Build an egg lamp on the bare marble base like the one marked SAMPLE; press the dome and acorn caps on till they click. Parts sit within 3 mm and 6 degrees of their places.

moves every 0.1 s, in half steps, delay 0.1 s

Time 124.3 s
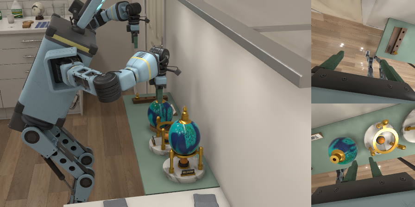C524 R501671659499600500518500402046e456632601 L463654819500600500518500402110e403620862

R508504587
R504520567
R502524540
R500516516
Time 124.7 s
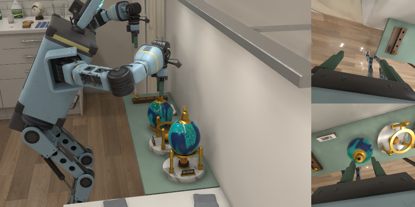C524 R502672675499600500518500402046e464632610 L464654819500600500518500402110e403620862

hold
hold
R500500500
R500504500
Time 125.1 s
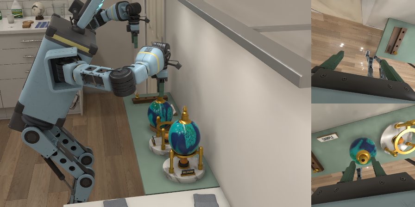C524 R502673676499600500518500402046e464633611 L463653819500600500518500402110e403620862

R500516500e498500498
R498528498
R498532500
R500528500
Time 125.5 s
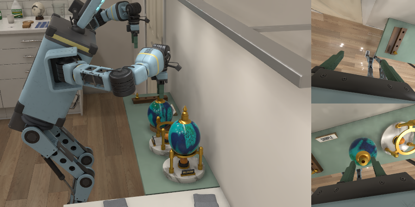C524 R502677676499600500518500402046e464634610 L463653819500600500518500402110e403619862

R500514500
R500504500
hold
R500500500500500500460
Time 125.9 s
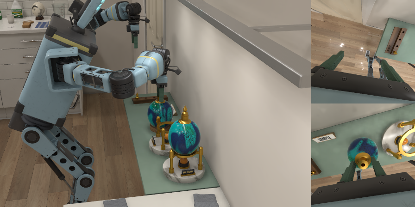C524 R502680676499600500518500402046e464635610 L463654819500600500518500402110e403619862

R500500500500500500460
R500500500500500500460
R500500500500500500467
hold
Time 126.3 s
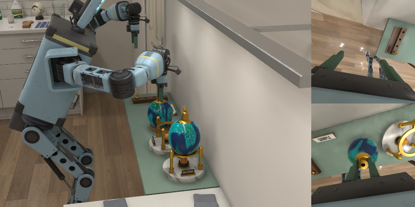C524 R502680676499600500518500402026e464635610 L463654819500600500518500402110e403619862

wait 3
R500480500
R502456498
R507428487
R515412467
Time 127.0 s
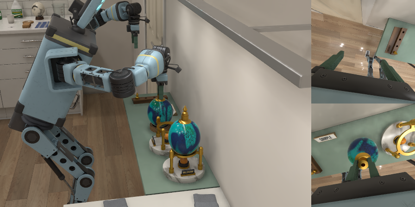C524 R502674675499600500518500402026e464632610 L464654819500600500518500402110e403619862

R523414450e485462487
R526422436e482468482
R527430428e478464482 Le500500500
R528436422e472458479
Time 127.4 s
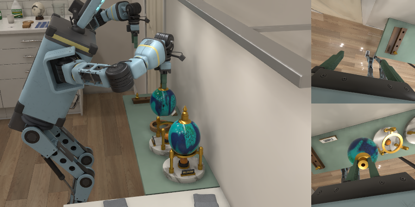C524 R508655662499600500518500402026e460625607 L464654819500600500518500402110e403619862

R522446416e466464475
R515456409500502500500e466480473
R508472402
R501486404
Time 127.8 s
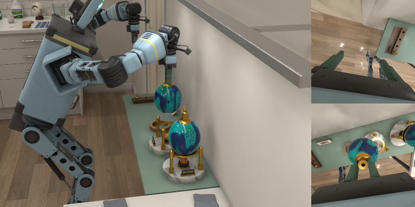C524 R511646645499600500518501402026e454620601 L464654819500600500518500402110e403620862

R497504423
R497512449
R498510476
hold
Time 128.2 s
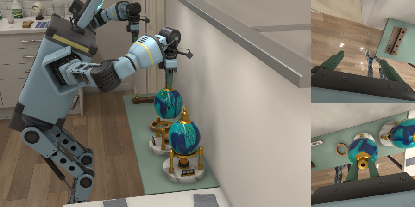C524 R511647631499600500517500402026e449622597 L464653819500600500518500402110e403620862

R500498500
hold
R498500500
R500514502
R500530502
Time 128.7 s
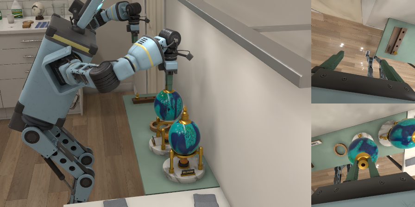C524 R511648630499600500517500402026e449623596 L464654819500600500518500402110e403620862

R500540500
R498540500
R500532500
R500522500
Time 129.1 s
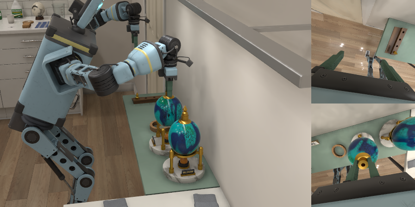C524 R511657630499600500517500401026e447626595 L464654819500600500518500402110e403620862

R500514502
R498510500
hold
hold
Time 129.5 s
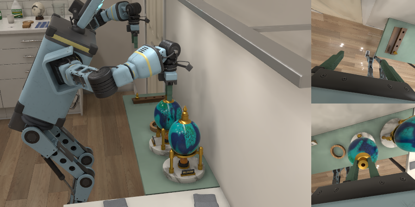C524 R511659630499600500517500402026e447627594 L463653819500600500518500402110e403620862

hold
R500498500
hold
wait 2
R500500500500500500515
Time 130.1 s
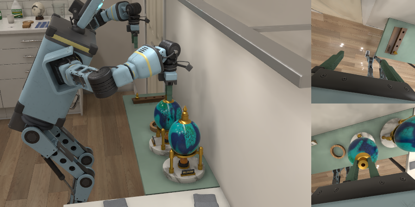C524 R511659630499600500517500402026e447627594 L464654819500600500518500402110e403620862

hold
hold
hold
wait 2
R500478500
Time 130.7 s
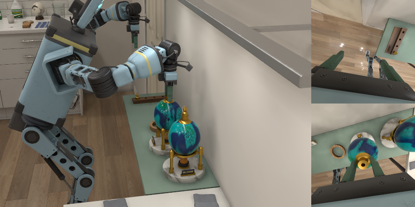C524 R511659630499600500517500402041e447627594 L464654819500600500518500402110e403620862

R499456506
R491446533
R480454564
R474480586
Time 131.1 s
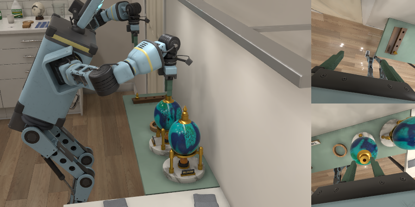C524 R509651635499600500517500402041e450624597 L463653819500600500518500402110e403620862

R468508597e522492520
R468528599e522496520
R466534597e526496525
R467540595
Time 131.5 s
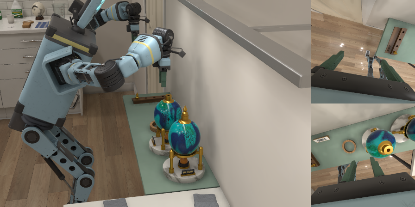C524 R503653655499600500517500402041e455623602 L463654819500600500518500402110e403620862

R469540595500500500497
R469542595500500500497
R469542595
R469540593e538500548
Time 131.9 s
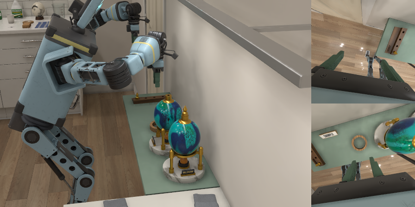C524 R496661676499600499517499401038e463624611 L464654819500600500518500402110e403620862

R469542593502498500500e537498552
R467542593
R467542595
R469540595
